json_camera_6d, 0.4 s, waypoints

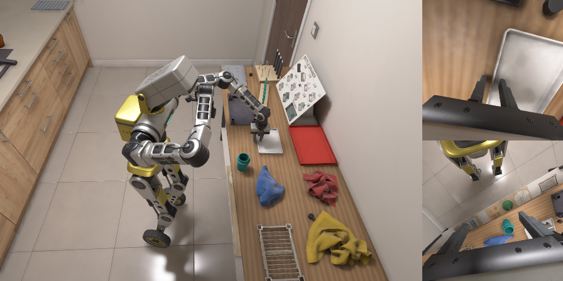R -28 -66 1251, -3 65 76, 25 -73 64, 110. L 282 -6 1624, -2 65 76, 100 2 2, 28. Base. Camera 1238, 3 -65 -76
{"right": {"position": [-0.028, -0.066, 1.251], "rotation": [-0.968, -0.207, 0.143, 0.250, -0.728, 0.638], "gripper": 0.110}, "left": {"position": [0.282, -0.006, 1.624], "rotation": [0.003, -0.757, 0.653, 1.000, 0.017, 0.016], "gripper": 0.028}, "base": [0.000, 0.000, 0.000]}

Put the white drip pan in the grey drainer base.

{"right": {"position": [-0.028, -0.066, 1.251], "rotation": [-0.968, -0.207, 0.143, 0.250, -0.729, 0.638], "gripper": 0.110}, "left": {"position": [0.282, -0.007, 1.624], "rotation": [0.002, -0.758, 0.653, 1.000, 0.017, 0.016], "gripper": 0.000}, "base": [0.000, 0.000, 0.000]}
